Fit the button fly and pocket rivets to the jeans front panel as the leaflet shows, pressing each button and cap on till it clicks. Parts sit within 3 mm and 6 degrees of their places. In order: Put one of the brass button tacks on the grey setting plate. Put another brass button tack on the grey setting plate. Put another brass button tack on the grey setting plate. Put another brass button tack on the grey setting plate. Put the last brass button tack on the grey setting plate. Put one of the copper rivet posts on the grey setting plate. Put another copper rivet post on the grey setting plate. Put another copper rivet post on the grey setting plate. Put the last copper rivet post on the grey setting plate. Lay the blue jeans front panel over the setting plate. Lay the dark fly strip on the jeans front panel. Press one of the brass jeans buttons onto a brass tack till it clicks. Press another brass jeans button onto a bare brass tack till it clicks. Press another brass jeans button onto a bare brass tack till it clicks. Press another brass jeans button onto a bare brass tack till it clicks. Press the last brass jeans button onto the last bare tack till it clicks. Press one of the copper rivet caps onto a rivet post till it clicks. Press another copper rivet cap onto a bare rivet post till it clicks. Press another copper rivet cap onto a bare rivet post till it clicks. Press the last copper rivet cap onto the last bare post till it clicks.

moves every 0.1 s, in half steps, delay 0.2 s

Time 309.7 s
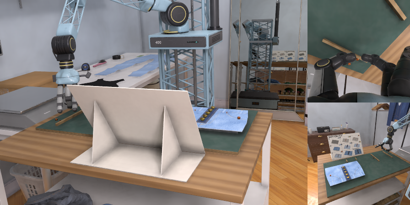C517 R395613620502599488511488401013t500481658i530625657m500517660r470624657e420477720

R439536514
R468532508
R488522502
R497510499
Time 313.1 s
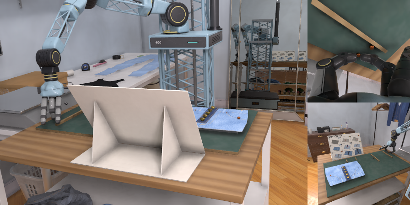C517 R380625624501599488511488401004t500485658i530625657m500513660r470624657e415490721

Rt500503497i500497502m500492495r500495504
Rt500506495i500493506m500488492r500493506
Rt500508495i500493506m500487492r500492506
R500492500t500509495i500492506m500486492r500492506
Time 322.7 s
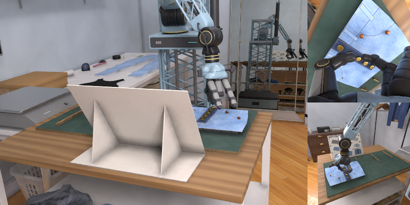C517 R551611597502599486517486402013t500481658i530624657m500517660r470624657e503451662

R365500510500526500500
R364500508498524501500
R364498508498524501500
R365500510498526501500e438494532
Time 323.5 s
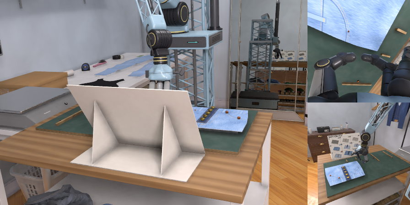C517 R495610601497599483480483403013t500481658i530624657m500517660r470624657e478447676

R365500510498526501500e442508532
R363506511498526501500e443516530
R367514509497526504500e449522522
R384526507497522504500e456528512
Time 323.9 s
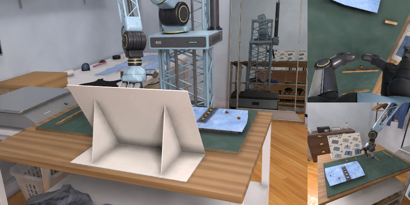C517 R467611603494598483463482409013t500481658i530624657m500517660r470624657e465449683

R410536504498518501500
R443540503498512501500
R470536502
R491522500
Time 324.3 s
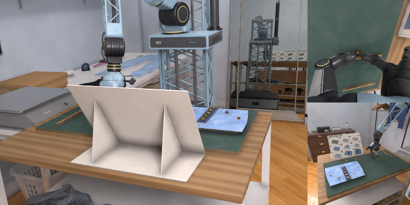C517 R447618604491598484451481415013t500481658i530624657m500517660r470624657e457456684

hold
hold
hold
hold
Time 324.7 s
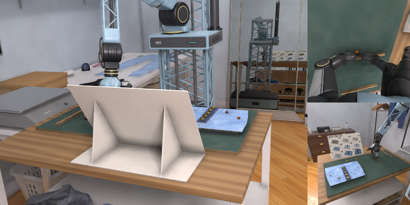C517 R446621604491598483451481415013t500481658i530624657m500517660r470624657e457458682

hold
R501504502
R503508501
R503510501
R503510501
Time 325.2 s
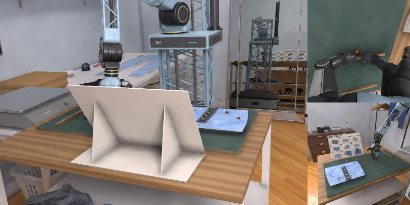C517 R446621604491598483451480415013t500481658i530624657m500517660r470624657e457458682

R501512502
R500512500
R500510500
R500508500
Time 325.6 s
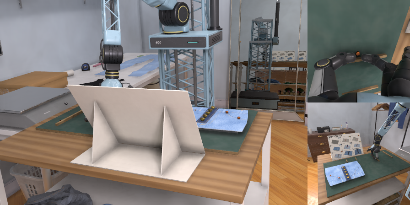C517 R446624604491598483451481415013t500481658i530624657m500517660r470624657e457459680

R500508500
R500510500
R500508500
R500500500
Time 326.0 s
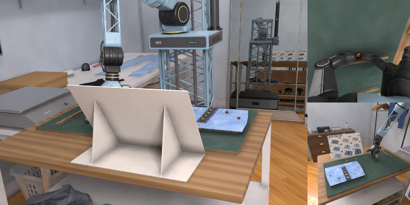C517 R446625604491598483451481415013t500481658i530624657m500517660r470624657e458460679

hold
hold
hold
hold
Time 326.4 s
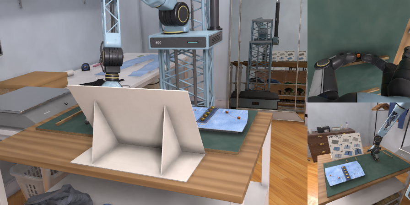C517 R446625604491598483451481415012t500481658i530624657m500517660r470624657e458461680

hold
R500498500
hold
R500498500
Rt500502500m500498500
Rt500505500m500495500
hold
Rt500504500m500495500
Rt500504500m500495500
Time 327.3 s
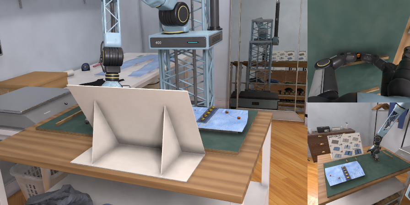C517 R446625604491598483451480415007t500483658i530624657m500514660r470624657e458460680

Rt500500499m500497498
Rt500503497i500495504m500492495r500495504
Rt500506495i500493506m500488492r500493506
R501498502t500508495i500492506m500488492r500492506
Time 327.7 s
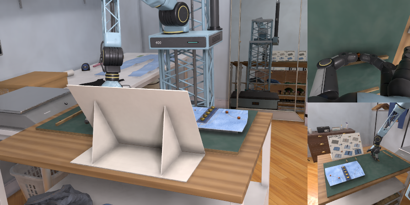C517 R446625604491598483451480415004t500485658i530624657m500512660r470624657e458460680

R501492502t500509495i500492506m500487493r500492506
R500484500i500492506r500492506
R500476500i500492505r500492505
R500474500i500492505r500492505
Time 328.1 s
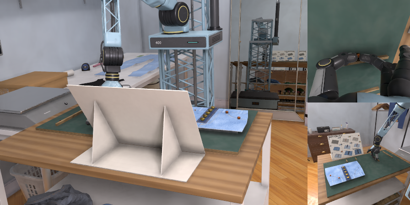C517 R446624604490598483451481415003t500484658i530614665m500511660r470614665e458459680

R500482500i500492505r500492505
Ri500492505r500492505
Ri500492504r500492505
Ri500493503r500493503
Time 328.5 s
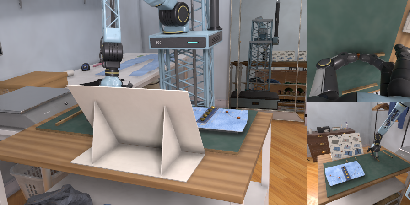C517 R446620604490598483451480415003t500485658i530604671m500511660r470605671e458457682

R502496499
R512478501i500497502r500497501
R526458502
R556452504
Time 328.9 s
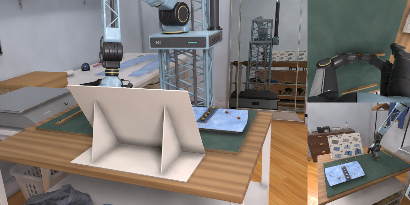C517 R446620604491598483451481415003t500485658i530597675m500511660r470596675e458456683

R588462508
R612478507e574460482
R623490510503500501500
R625498511
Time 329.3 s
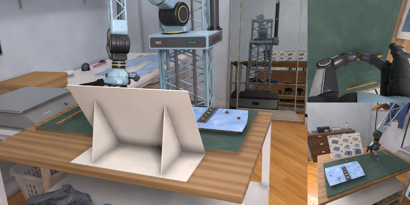C517 R460611605490598482451480415003t500485658i530595677m500511660r470596676e470446682

R627500510502500499500
R630500511
R628500512e597482474
R628500512e596486477
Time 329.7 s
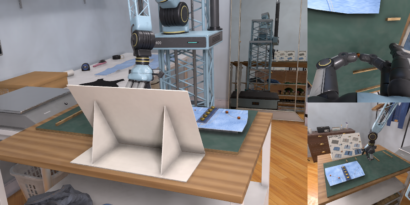C517 R486610607490598483451481415003t500485658i530595677m500511660r470596676e491441675

R625500511e596488481
R626502513e597494483
R625506509502502499500
R609512510
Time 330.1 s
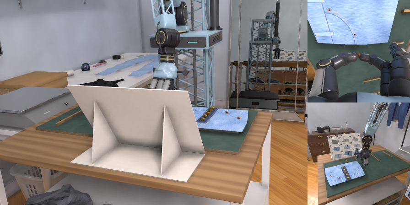C517 R512610610490598483451481415003t500485658i530595677m500511660r470596676e512438671

R585518507
R555522505
R531522504
R513516502
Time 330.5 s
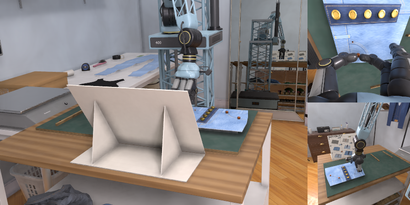C517 R533613612490598484450482415003t500485658i530595677m500511660r470596676e527440668

R504508500
hold
hold
R498500501
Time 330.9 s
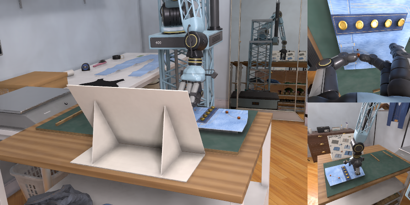C517 R536616612490598484450482415003t500485658i530595677m500511660r470596676e529441667

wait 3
R502500499
R505502497
R509506495
R510506497
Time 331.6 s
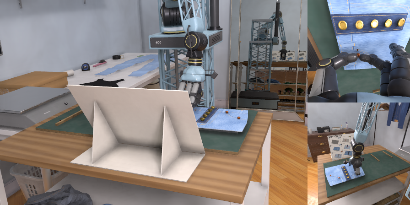C517 R536616612491598484450482415003t500485658i530595677m500511660r470596676e530442666

R507506496
R504506498
R500506500
R500504500
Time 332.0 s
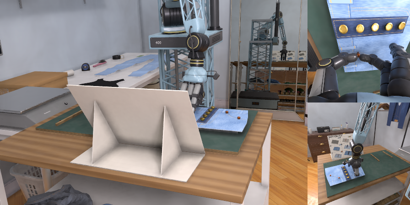C517 R538618611490598484450482415003t500485658i530595677m500511660r470596676e531443665

R500504500
R500504500
R500506500
hold
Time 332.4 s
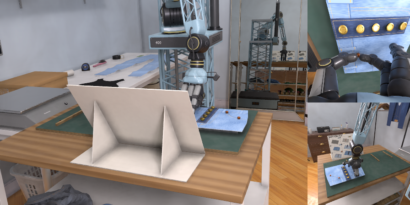C517 R538619611490598484450482415003t500485658i530595677m500511660r470596676e532444665

R500504500
R500504500
R500506500
R500506500
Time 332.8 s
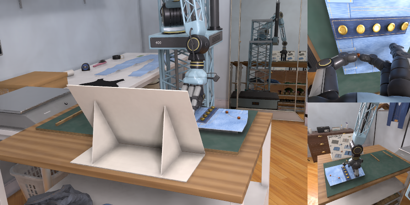C517 R538620611491598484450482415003t500485658i530595677m500512660r470596676e532444664

R500500500
hold
hold
hold
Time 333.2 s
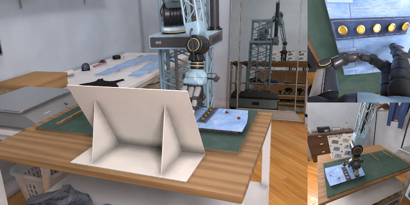C517 R538620611491598484450482415003t500485658i530595677m500512661r470596676e532444664

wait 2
Rt500505497m500492496
Rt500501500m500499500
Rt500499500m500501500
hold
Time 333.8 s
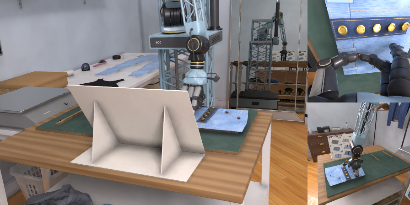C517 R538620611491598484450482415003t500485658i530595677m500512661r470596676e532444664

Rt500498500m500502500
Rt500497500i500504498m500503500r500504498
Rt500496500i500516491m500504500r500515492
Rt500497500i500517490r500520489
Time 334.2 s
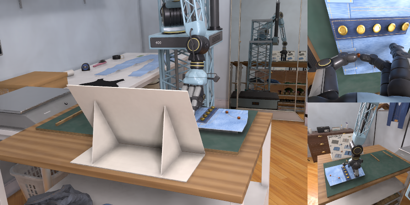C517 R538620611490598484450482415007t500483658i530596676m500514661r470596676e533444664

Ri500516490r500519488
Ri500515489m500501499r500512490
R498496501i500512491
R498492501r500505496
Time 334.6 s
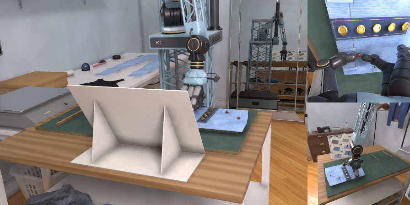C517 R538620611490598484450482415012t500481658i530617664m500517660r470619662e533444664

R500488500i500503497r500507494
R501482502
R492476502i500503497
R471470501r500503497
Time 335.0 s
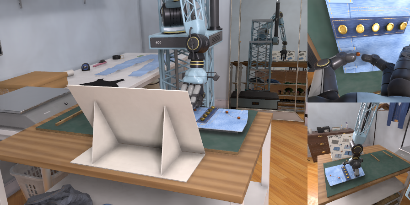C517 R538618611490598484450482415013t500480658i530621660m500517660r470622659e531443666

R443470503499498498500
R412476503498496496500
R390484506497494495500i500504496r500503497e413486523
R376490504499494494500e407492521
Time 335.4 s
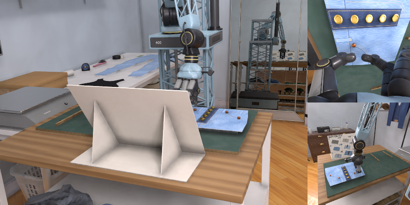C517 R527612612492598483451481415013t500480658i530622659m500517660r470622659e521438670

R374492505498494492500e404496523
R376496504496496493500e398502524
R380500504497496495500e397508527
R382500503497494495500e396512530
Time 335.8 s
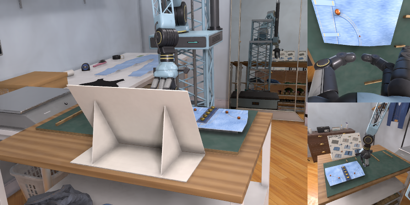C517 R502610612497598481454482413013t500480658i530622659m500517660r470622659e502437675

R382500503497494495500e397514536
R379498507497494495500e397516540
R375500507499494494500e398520542
R372500506497494495500e404522541
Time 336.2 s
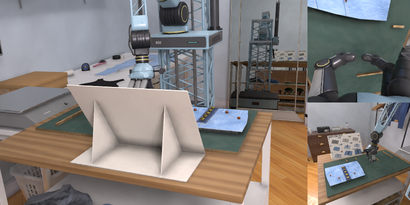C517 R477610613501598480457482412013t500480658i530622659m500517660r470622659e480440682

R371500504497496495500e413526541
R371500504497496495500e411532546
R369498503496494493500r500504496e404538553
R366500507498494492500e403544556
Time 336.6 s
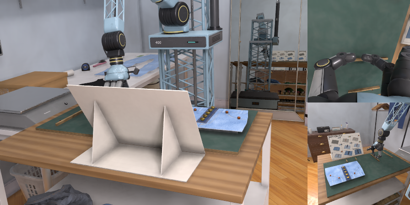C517 R451610614506598479459483410013t500480658i530622659m500517660r470622659e462445690

R363500506499494494500e407550555
R365502505497494495500e414556552
R365500505496494493500
R366506507496494493500
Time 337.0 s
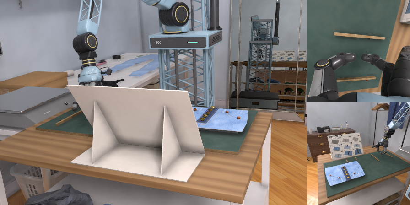C517 R423610615512597478463484409013t500480658i530622659m500517660r470622659e442456701

R368514506497496495500
R380526504497496495500
R402534502498496496500
R434538503499498498500
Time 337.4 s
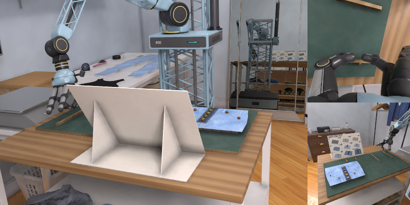C517 R396613616518596477466485407013t500480658i530622659m500517660r470622659e428471708

R464534501
R487524500
R496514500
hold
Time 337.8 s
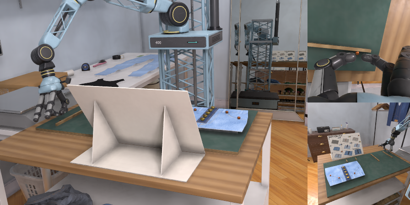C517 R387620616519595477467485407013t500480658i530622659m500517660r470622659e424481707

R502502499
hold
hold
hold
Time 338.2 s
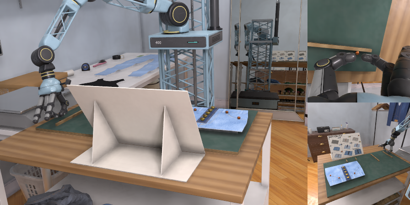C517 R387621616519596477467484407013t500480658i530622659m500517660r470622659e424482707

hold
R500502500
R500506500499500498500
R503510501
R503512501
R502512499
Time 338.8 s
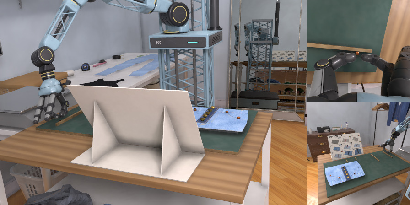C517 R387622616519595477466484407013t500480658i530622659m500517660r470622659e423483707

R500510500
R498510501
R500508500
R500506500
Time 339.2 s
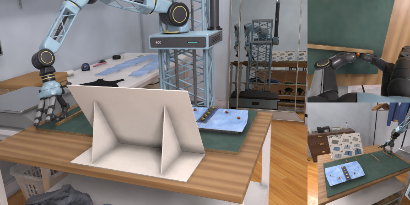C517 R387624616519595477466484407013t500480658i530622659m500517660r470622659e423484707

hold
R501502502
hold
hold
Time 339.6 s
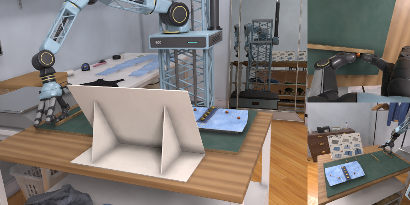C517 R387625616519595477466484407013t500480658i530622659m500517660r470622659e422485707

hold
Rt500503500i500503498m500497500r500503498
R499498498t500505500m500495500
R499492498
R500484500t500504500m500495500
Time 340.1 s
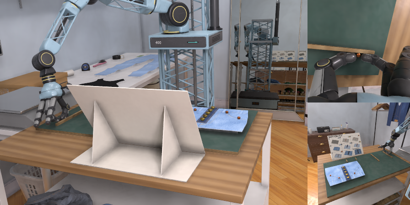C517 R387625616519595477466484407009t500483658i530623658m500515660r470623658e422485707

R499476503t500504500m500495500
R498474501t500504500m500495500
R498482501t500504500m500496500
Rt500501500m500499500
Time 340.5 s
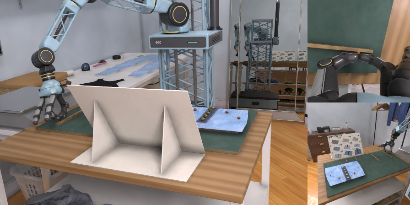C517 R387621616519595477466484407000t500487658i530625657m500509660r470625657e423482708

Rt500502499i500499501m500496498r500499501
Rt500505497i500493506m500491495r500493506
Rt500506496m500489494
Rt500503497i500496503m500495496r500496503
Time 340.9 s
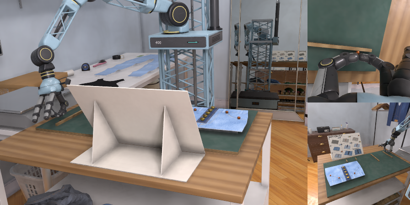C517 R387620616519595477466484407000t500488658i530623659m500507660r470623659e423482708

Rt500497499i500503498m500504499r500503498
Rt500493500i500506495m500509500r500506495
Rt500493501m500509501
hold
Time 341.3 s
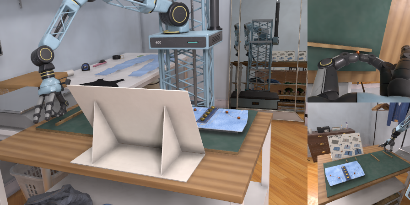C517 R387620616519595477466484407001t500486657i530623659m500511659r470623659e423482708

Ri500504497r500503497
Rr500504496
Ri500502498
R502508499
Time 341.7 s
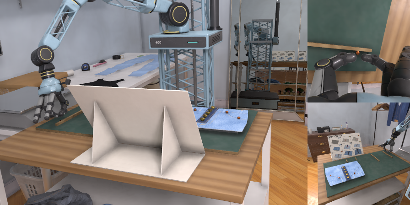C517 R387620616519595477466484407012t500481658i530624658m500517660r470622660e423482708

R504516498r500505496
R504520498
R502518499r500502498
R500512500
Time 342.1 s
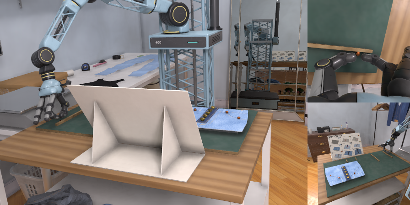C517 R387623616520595477466484407012t500481658i530625657m500517660r470625657e423483707

R500508500
R500504500
R500504500
hold
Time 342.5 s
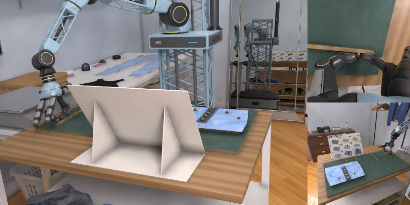C517 R387625616519595477466484407012t500481658i530625657m500517660r470625657e423485707

hold
Rt500502500m500498500
Rt500505500m500495500
Rt500505500
Rt500505500m500495500
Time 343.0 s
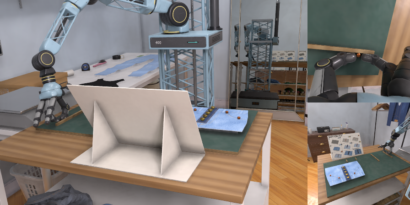C517 R387625616519595477466484407010t500482658i530625657m500516660r470625657e423485707

Rt500504500m500495500
Rt500502498i500498501m500495497r500498502
Rt500504496i500493506m500490494r500493506
Rt500507494i500493506m500486491r500493506
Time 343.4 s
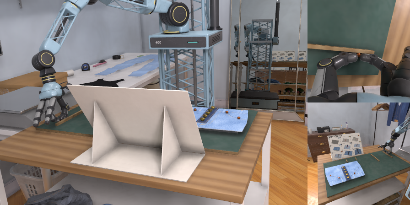C517 R387625616519595477466484407004t500485659i530624657m500513661r470625657e423485707

Ri500492506m500487492r500492506
R500492500t500509495i500492506m500486492r500492506
R498484501i500492506r500492506
R498476501i500492505r500492505
